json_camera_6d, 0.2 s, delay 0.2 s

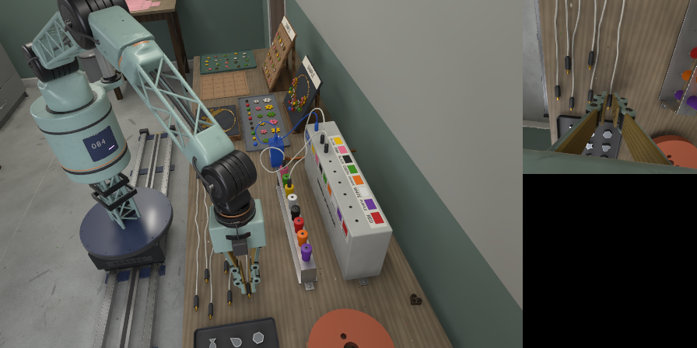R -35 281 892, 9 82 57, 99 -14 4, 11. Camera 844, -7 -75 -66
{"arm": {"position": [-0.035, 0.281, 0.892], "rotation": [-0.111, -0.562, 0.820, 0.990, -0.136, 0.041], "gripper": 0.011}}

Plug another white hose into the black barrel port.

{"arm": {"position": [-0.036, 0.220, 0.856], "rotation": [0.091, -0.801, 0.592, 0.954, -0.101, -0.283], "gripper": 0.000}}
